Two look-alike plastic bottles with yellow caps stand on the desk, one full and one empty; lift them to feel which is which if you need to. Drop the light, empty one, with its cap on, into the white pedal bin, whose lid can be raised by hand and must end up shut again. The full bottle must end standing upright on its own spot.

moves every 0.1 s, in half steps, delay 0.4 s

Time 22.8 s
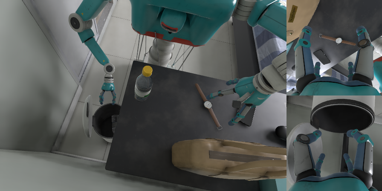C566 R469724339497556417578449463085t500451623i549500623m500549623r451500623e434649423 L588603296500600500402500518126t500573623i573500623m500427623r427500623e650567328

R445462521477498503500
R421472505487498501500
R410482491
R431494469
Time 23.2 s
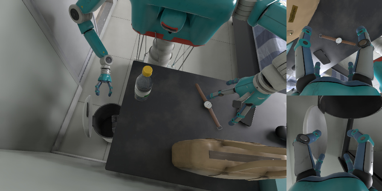C566 R463713346498532405579443478085t500451623i549500623m500550623r451500623e432646437 L588603296500600500402500518126t500573623i573500623m500427623r427500623e650566328

R459504454
R481508448
R495510452
R501506472
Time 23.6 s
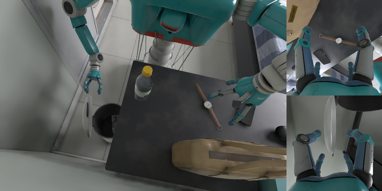C566 R446708346499525403580442484085t500451623i549500623m500550623r451500623e426639439 L588603296500600500402500518126t500573623i573500623m500427623r427500623e651566328

R501500492
hold
hold
R520498504499496513500
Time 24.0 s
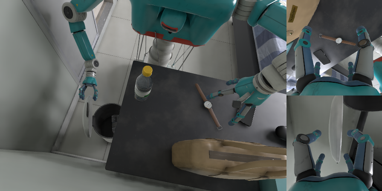C566 R443710336499524403580442484085t500451623i549500623m500550623r451500623e426641431 L588603296500600500402500518126t500573623i573500623m500427623r427500623e651566328

R537502510499490526500
R545506511501488531500
R543508511501486533500
R545510507501486533500
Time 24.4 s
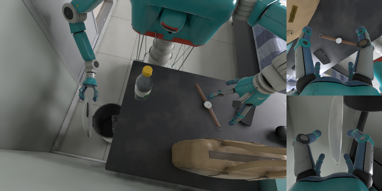C566 R443710335498525403581443484085t500451623i549500623m500550623r451500623e427642430 L588603296500600500402500518126t500573623i573500623m500427623r427500623e651566328

R542512503502486534500
R540514503503488532500r501500500
R537518501504488535500e513514490
R535520500505488533500
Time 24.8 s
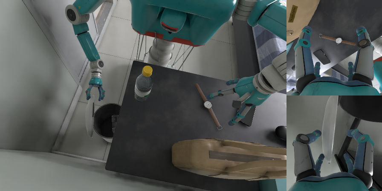C566 R453712337502525403593464493085t500451623i549500623m500550623r450500623e429644432 L588603296500600500402500518126t500573623i573500623m500427623r427500623e650566328

R534522498505488533500
R533526499507490534500
R533528499509492535500
R533530499509492535500
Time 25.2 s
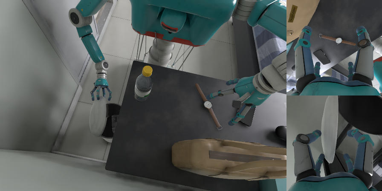C566 R462716338504528404599488501085t500451623i549500623m500550623r450500623e432648431 L588603296500600500402500518126t500573623i573500623m500427623r427500623e650567328

R530532500509492535500
R529536500509492535500
R525538498509494535500
R522536499512494532500
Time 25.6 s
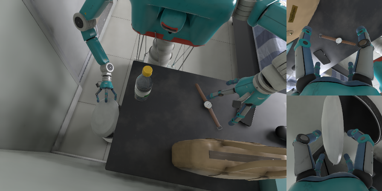C566 R469723337503535406599513508085t500451623i549500623m500550623r450500623e437652429 L588603296500600500402500518126t500573623i573500623m500427623r427500623e650567328

R521532503516494529500m500499500
R515518524511496520500
R511498549505498509500
R503474567
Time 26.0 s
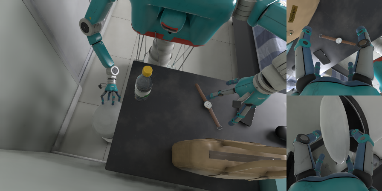C566 R475732337498542409592537515086t500451623i549500623m500550623r450500623e444657427 L588603296500600500402500518126t500573623i573500623m500427623r427500623e650567328

R497454566
R494450558
R496456544
R498474525
